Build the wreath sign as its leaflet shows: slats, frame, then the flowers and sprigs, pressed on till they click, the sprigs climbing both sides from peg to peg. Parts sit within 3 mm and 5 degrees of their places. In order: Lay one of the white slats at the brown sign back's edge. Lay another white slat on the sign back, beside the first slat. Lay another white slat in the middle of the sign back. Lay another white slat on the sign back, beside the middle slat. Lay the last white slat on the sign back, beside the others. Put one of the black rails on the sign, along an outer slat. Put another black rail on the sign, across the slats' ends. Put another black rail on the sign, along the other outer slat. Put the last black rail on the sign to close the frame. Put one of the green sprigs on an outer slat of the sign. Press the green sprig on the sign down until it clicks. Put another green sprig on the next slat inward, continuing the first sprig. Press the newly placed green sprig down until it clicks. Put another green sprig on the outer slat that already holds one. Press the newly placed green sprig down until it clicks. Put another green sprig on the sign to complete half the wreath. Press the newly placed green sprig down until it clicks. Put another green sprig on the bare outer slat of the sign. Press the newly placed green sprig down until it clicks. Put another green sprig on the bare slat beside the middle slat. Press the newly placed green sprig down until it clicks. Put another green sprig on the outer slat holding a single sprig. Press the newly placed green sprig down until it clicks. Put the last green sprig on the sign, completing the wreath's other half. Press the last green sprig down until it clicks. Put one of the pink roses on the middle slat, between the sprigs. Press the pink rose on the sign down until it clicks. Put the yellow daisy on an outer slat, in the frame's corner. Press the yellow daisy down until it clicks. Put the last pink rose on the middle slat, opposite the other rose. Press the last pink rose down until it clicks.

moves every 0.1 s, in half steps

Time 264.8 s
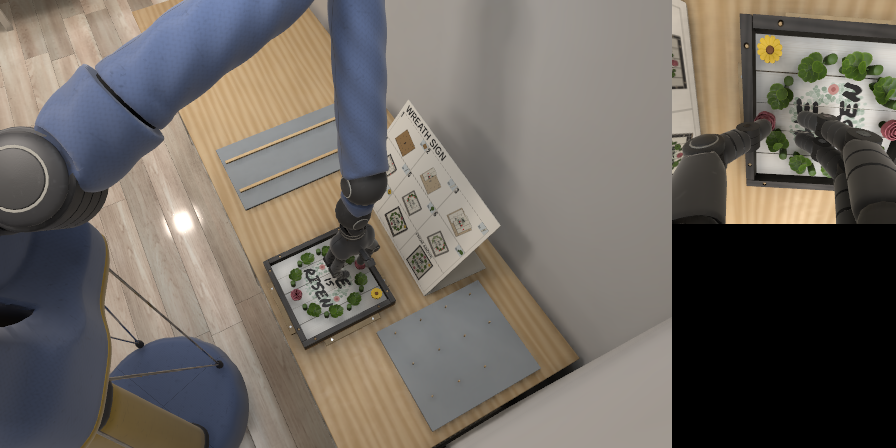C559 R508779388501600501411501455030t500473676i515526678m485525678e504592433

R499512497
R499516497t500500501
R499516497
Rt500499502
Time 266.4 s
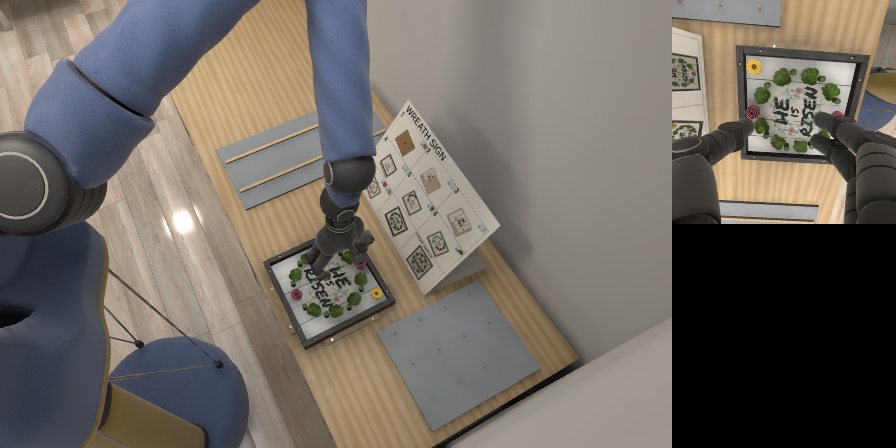C559 R499757378500600500411500454072t500451677i515546678m485546678e495576434

R469500461
R482498479
R491496490
hold
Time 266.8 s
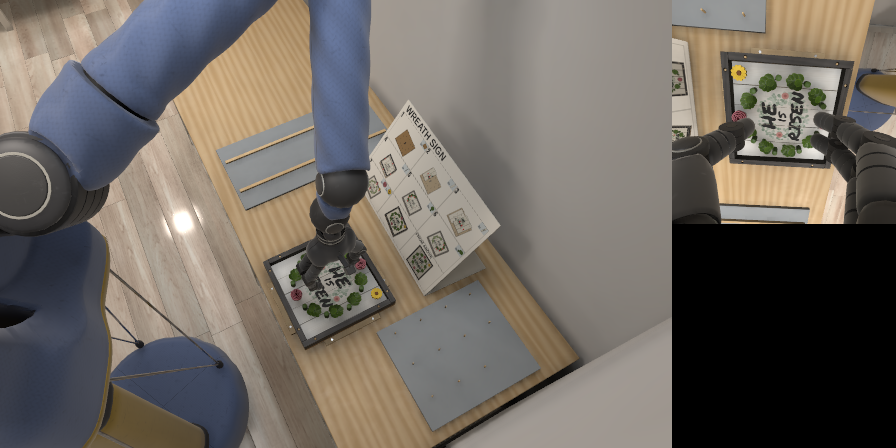C559 R496757373500600500411500454072t500452677i515546678m485546678e498578432

hold
hold
hold
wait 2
R496498499
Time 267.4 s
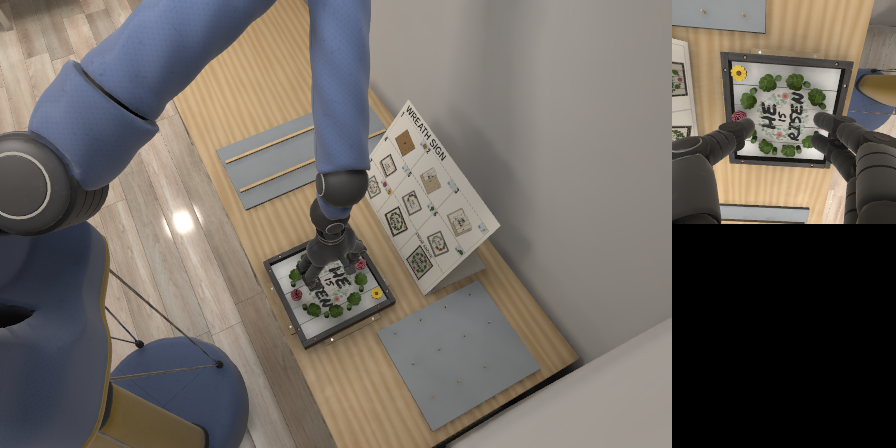C559 R496757373500600500411500454072t500452677i515546678m485546678e498578432

hold
hold
hold
hold
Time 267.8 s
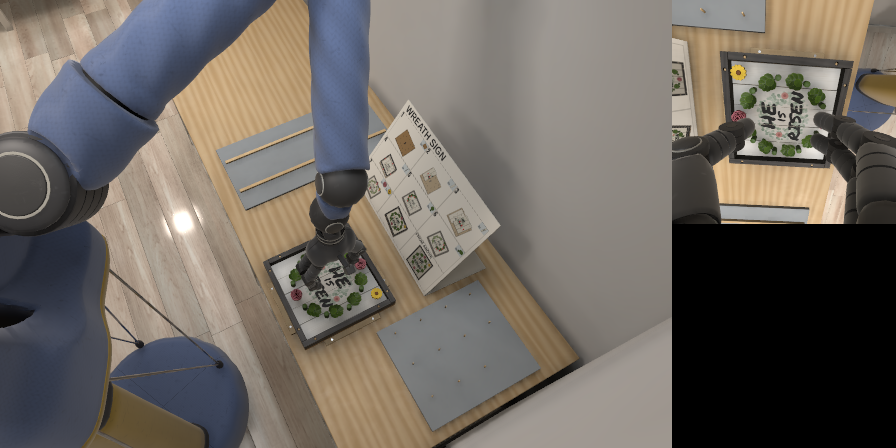C559 R495757373500600500411500454072t500452677i515546678m485546678e498578432

hold
hold
hold
hold
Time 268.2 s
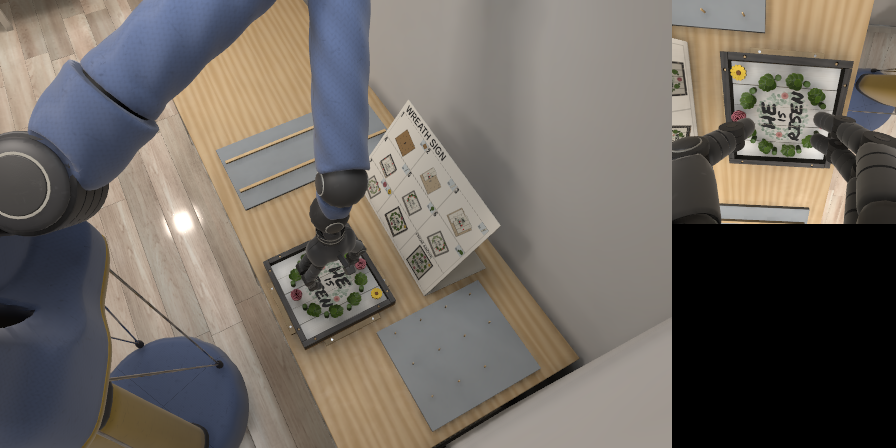C559 R495757373500600500411500454072t500452677i515546678m485546678e498578432

done
